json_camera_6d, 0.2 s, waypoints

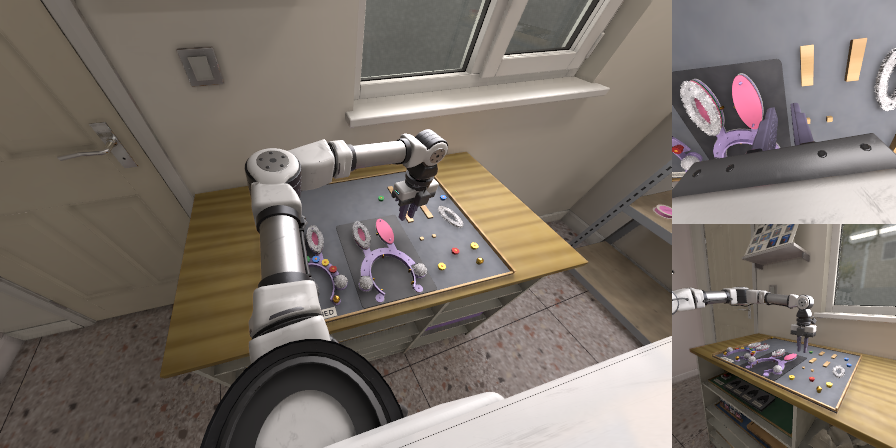R 213 -28 722, -1 66 75, 93 -27 24, 20. Base. Camera 598, 0 -66 -75
{"arm": {"position": [0.213, -0.028, 0.722], "rotation": [-0.361, -0.700, 0.616, 0.933, -0.266, 0.244], "gripper": 0.020}, "base": [0.000, 0.000, 0.000]}

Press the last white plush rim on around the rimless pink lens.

{"arm": {"position": [0.266, -0.039, 0.732], "rotation": [-0.400, -0.691, 0.602, 0.916, -0.297, 0.269], "gripper": 0.020}, "base": [0.000, 0.000, 0.000]}
